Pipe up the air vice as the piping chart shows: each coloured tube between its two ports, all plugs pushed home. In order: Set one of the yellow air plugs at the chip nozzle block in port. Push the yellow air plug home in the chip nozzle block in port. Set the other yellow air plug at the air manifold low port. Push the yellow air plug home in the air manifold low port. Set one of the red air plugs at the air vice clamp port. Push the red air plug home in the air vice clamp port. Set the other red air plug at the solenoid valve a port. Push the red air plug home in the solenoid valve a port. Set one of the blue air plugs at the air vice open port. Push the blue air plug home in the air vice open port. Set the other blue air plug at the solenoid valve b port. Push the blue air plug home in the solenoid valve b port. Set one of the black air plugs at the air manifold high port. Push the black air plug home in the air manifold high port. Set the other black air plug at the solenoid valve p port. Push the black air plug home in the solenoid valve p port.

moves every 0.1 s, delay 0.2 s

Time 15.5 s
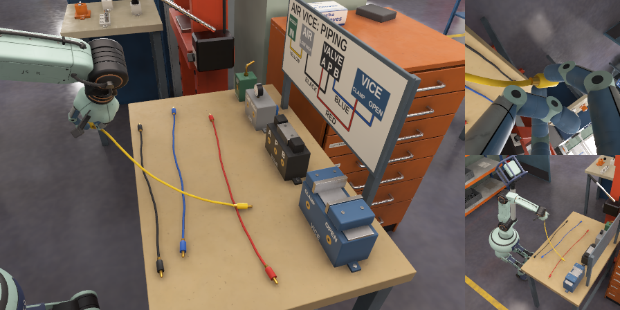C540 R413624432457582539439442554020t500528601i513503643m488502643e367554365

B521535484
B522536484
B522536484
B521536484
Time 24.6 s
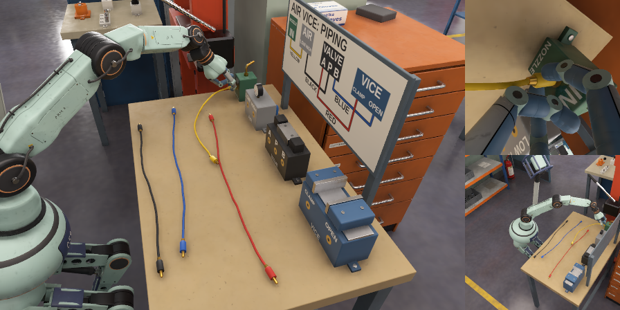C540 R499664550556581516578442522020t500528601i513500643m488500641e412599472

Ri507506499m493506499
Ri506508503m493508504
Ri503507504m497507504
Rt500500501i499504504m502504504
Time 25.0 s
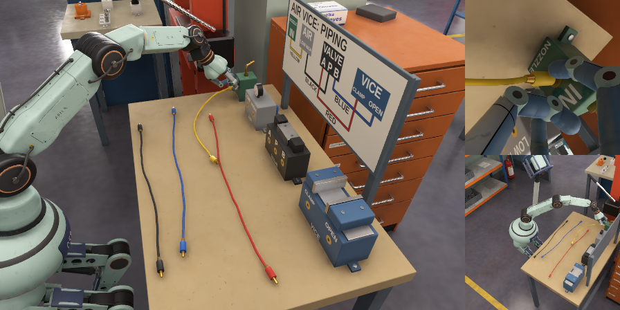C540 R499664550556581516578442522031t500528600i521505641m480505640e412599472

Ri498502503m502502503
Rt500501502i498501502m501501503
Rt500501502i499501501m500501502
hold
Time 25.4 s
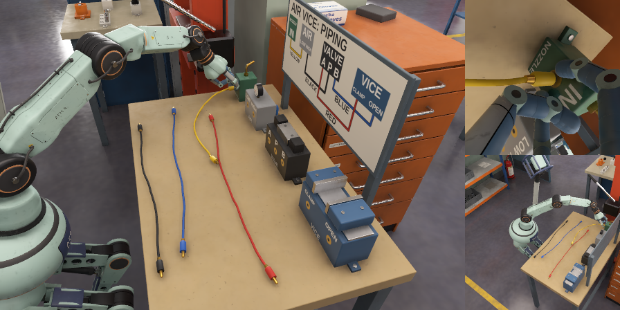C540 R499664550556581516578442522035t500528600i522511645m479511645e412599472

hold
R495501499
R489502498
R486502497
R487502497
R493502498
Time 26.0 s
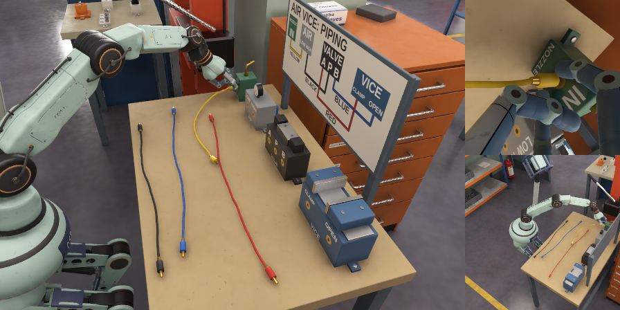C540 R498664550556581516578442522036t500529602i522512646m479512647e411597471

hold
hold
hold
Ri492495500m508496500
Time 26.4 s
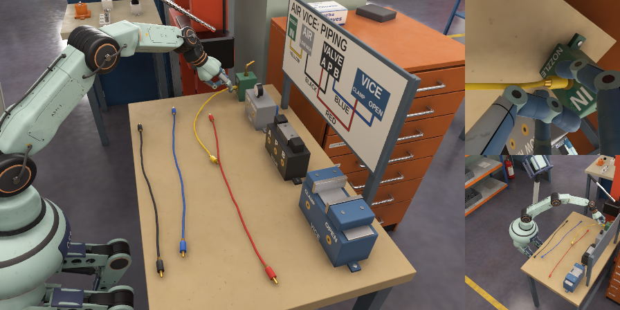C540 R494665549556581516578441522036t500529602i522512646m479512647e409594470

Ri486492495m514492495
Ri486492494m514492494
Ri486492492m514492492
Ri487493493m514493492
Ri486494492m515494490
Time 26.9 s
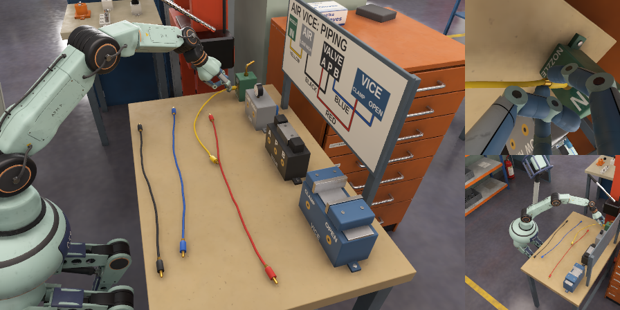C540 R494665549556581516578442522020t500529602i511506643m489506644e409594470

R499500500i486496492
Rt500499498
Rm514496491
hold
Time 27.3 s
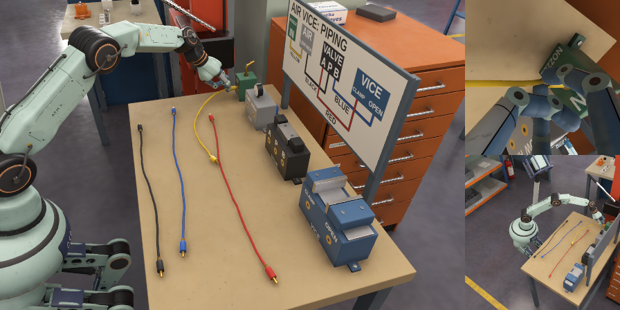C540 R494665549556581516578442522016t500529602i509503642m490503642e410594470

hold
hold
R503498501
R507497503
R510497503
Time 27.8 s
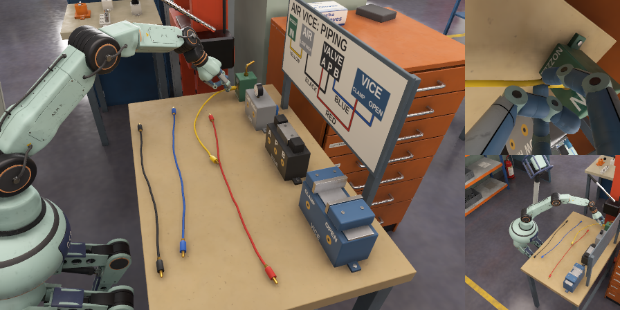C540 R494665549556581516578442522016t500528600i509502642m490503642e410594470

R512498503t500501502
R514499504i488503495m514503494
R516499504t500500499i489506497m513506496
R515499504i490510499m512509498
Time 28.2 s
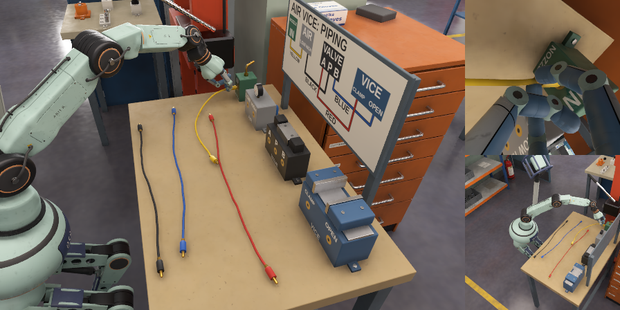C540 R497664550556581516578442522017t500528601i509495639m490495639e411597472

R511500503i487507497m515507495
R510499502
R508500502
R500501499
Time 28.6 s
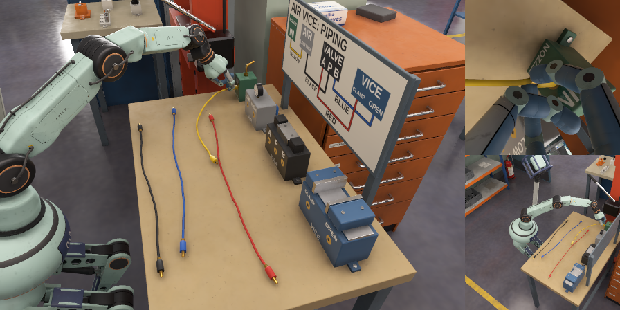C540 R499664551555582515579442522022t500528600i508489636m489489637e413601473

R493501497
R489502497
R489502497
R493502498t500501502i487500493m515499491
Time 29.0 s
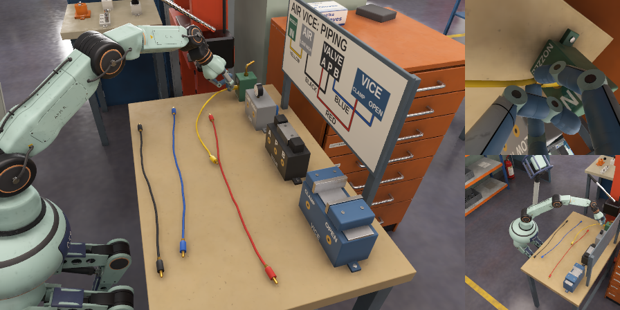C540 R497664550556581516578442522016t500528600i508496640m490496640e412598472

Rt500500499i486495491m515495490
Rm515493489
Rt500499499
Ri505503500m497503498
Rt500500501i507504499m493504499
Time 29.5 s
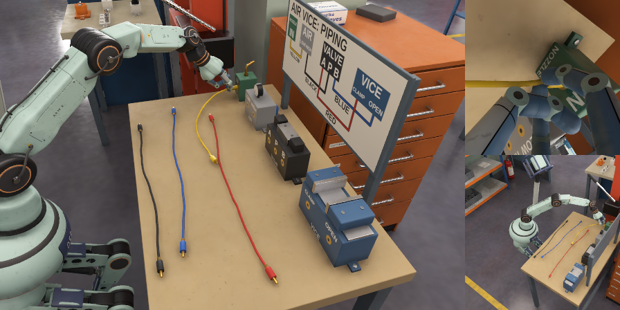C540 R496664550556581516578441522015t500528600i508502642m490502642e410595471

Ri507504499m493504499
Rt500501501i507504498m493504498
Rt500501502i510507503m491507503
Ri507506505m494505505
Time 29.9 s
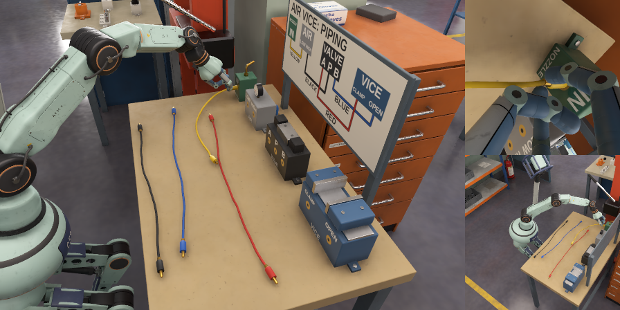C540 R495664550556581516578441522023t500528600i513505641m485506640e410595471

Ri503504504m499503504
Rt500499498i501502503m501501503
Rm501501503
Rm500501502
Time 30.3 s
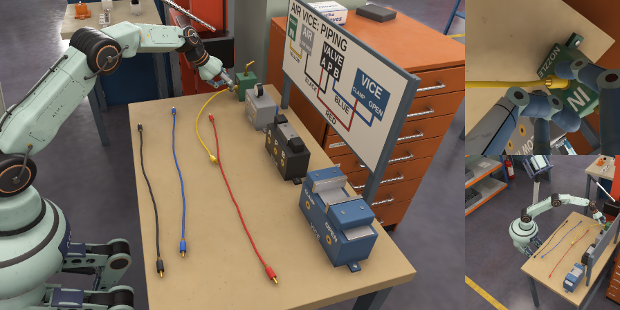C540 R495664550556581516578442522036t500529602i522512645m478511644e410595471

hold
hold
R497490494500501500500t500500501
R493480486500504499500
R490476472500510499500t500501502
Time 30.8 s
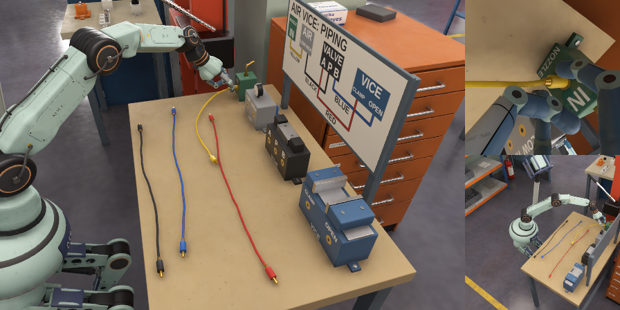C540 R495664549556581516578442522036t500528600i522512646m479512646e410595471

R488478460500517500500
R489482451500523500500
R490486446500526500500
R491490444499527500500
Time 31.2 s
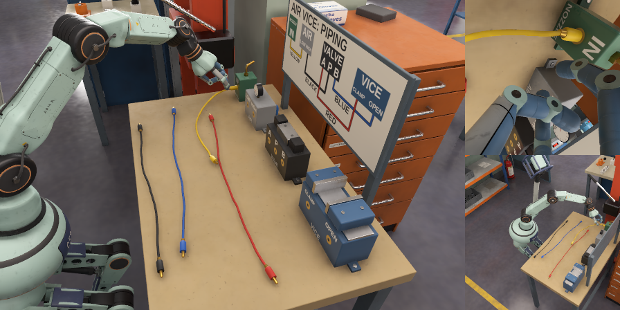C540 R491654535559580505580441506036t500528602i522512646m479513646e406584464

R492493444499528499500
R493497445499529499500
R494500446498528500500
R495502446498528500500
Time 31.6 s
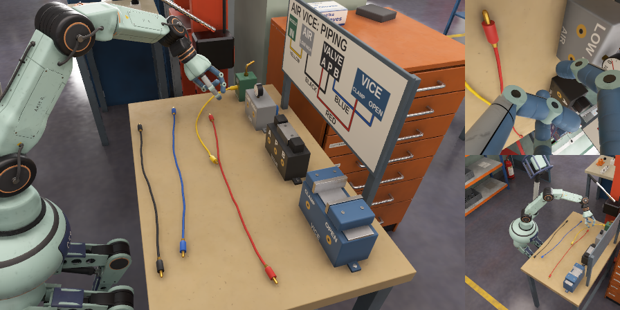C540 R487650513558580485577440478036t500529602i522512646m479513646e402575455

R496504445499528500500
R496509444499528500500
R497514443498528500500
R498518449499525500500
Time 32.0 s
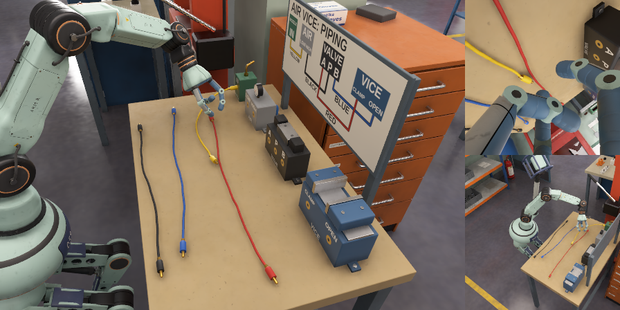C540 R484652485545580460558439446037t500529602i522512646m479513646e402572450

R500522458499520500500
R500522472499514500500
R501520484499510500500
R501512494
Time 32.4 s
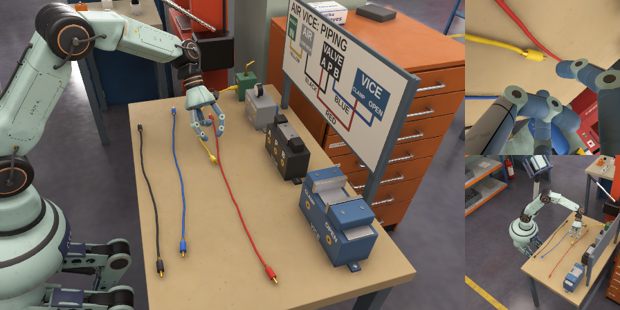C540 R483660464529579446537439430036t500529602i522512646m479513646e406573446

hold
hold
hold
R496508503499498500500
R493515507499496500500
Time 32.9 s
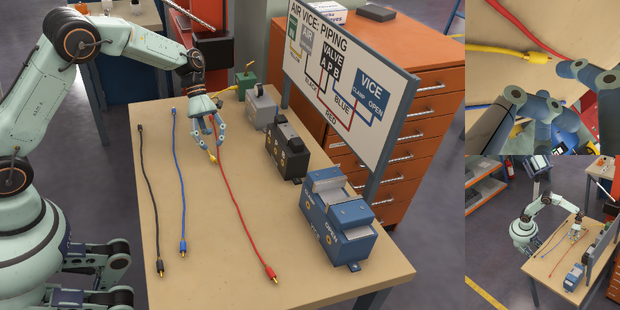C540 R484664462526579444533438429037t500529602i522512646m479513646e409575446

R493519507498495499500
R495520505498495499500
R497517502
R499513501
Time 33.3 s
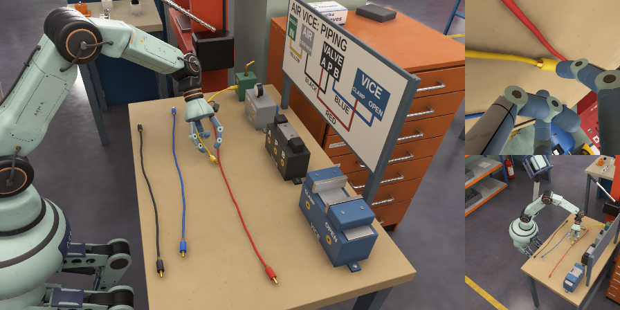C540 R481670464529577444536436432036t500529602i522512646m479513646e409576448

R500507500
hold
R502499497
R505499494
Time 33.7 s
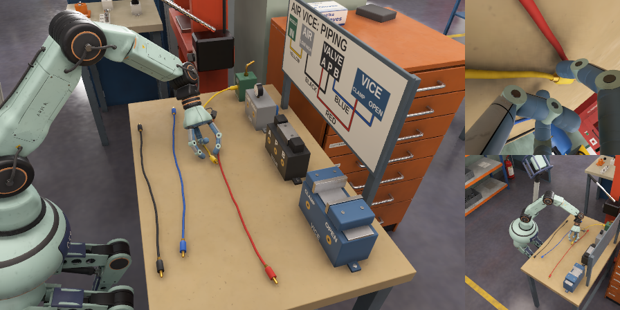C540 R481675465531577443537436433036t500529602i522512646m479513646e410578450

R506500493
R506500493
R505500493
R505500493
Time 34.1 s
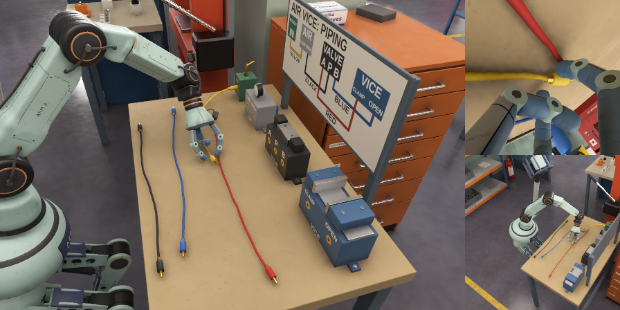C540 R482675463531577444537436433036t500529602i522512646m479513646e411578449

hold
hold
R500500500
hold
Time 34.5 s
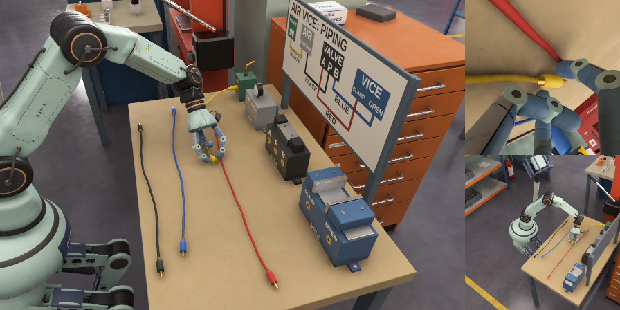C540 R484675460531577444537436433036t500529602i522512646m479513646e411578448

Ri492496501m508495501
Ri487493496m513492495
Ri486492495m514492494
Ri486491493m515491492
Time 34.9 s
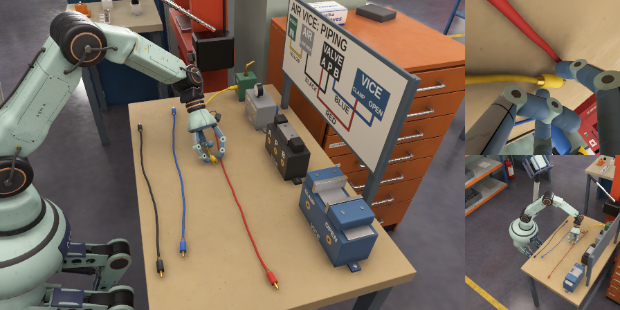C540 R484675460531577444537436433033t500529602i520512647m482511647e411578448

Ri486490491m514493491
Ri486490491m516494490
R500502500m516497491
hold
